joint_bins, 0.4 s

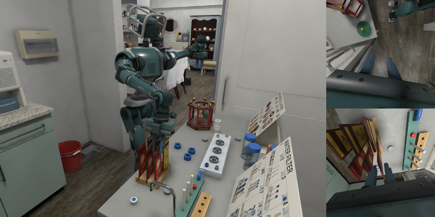R joints 93 46 -112 37 96 -75 70, 576 -558 996, 5 -20 -98, 98 20 1, 21. L joints 133 84 -101 128 -66 111 -62, 290 340 1183, 0 0 -100, -94 34 0, 36. Torso joints 465. Base. Camera 982 -1076 1436, -55 75 -37, 80 60 1

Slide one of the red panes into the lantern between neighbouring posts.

128 128 128 127 128 128 128 0 128 128 128 128 128 128 128 83 128 128 128 128
